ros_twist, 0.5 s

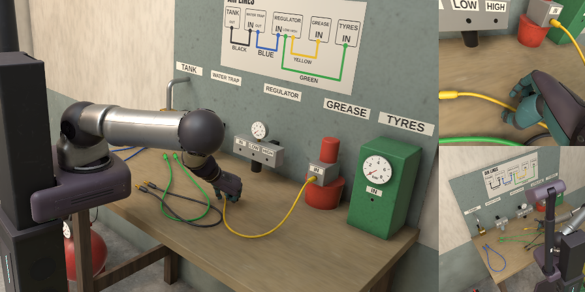R 502 -68 15, 26 34 -90, 79 -61 0, 19, tips 15 23 124, 15 71 126, 6 44 74, -10 40 66, -22 39 60. Base. Camera -359 -1001 684, 61 70 -36, 77 -64 6

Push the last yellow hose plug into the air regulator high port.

twist: {linear: {x: -0.019, y: -0.026, z: 0.071}, angular: {x: 0.00, y: 0.00, z: 0.00}}
gripper: {position: 0.017}
thumb: {thumb_x: 0.001, thumb_y: 0.005, thumb_z: -0.001}
index: {index_x: 0.001, index_y: -0.005, index_z: -0.001}
middle: {middle_x: 0.000, middle_y: 0.000, middle_z: 0.000}
ring: {ring_x: 0.000, ring_y: 0.000, ring_z: 0.000}
little: {little_x: 0.000, little_y: 0.000, little_z: 0.000}
cmd_vel: {linear: {x: 0.000, y: 0.000}, angular: {z: 0.000}}
